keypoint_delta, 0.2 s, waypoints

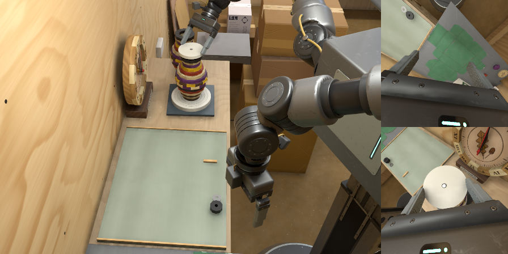R 11 820 1271, -47 71 -53, -75 0 66, 91. L 118 696 480, 0 100 0, 37 0 -93, 110. Base. Camera 1091, 0 70 71, 100 0 0

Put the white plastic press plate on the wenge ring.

R501505499491501508508500493 L500500500 B500500500
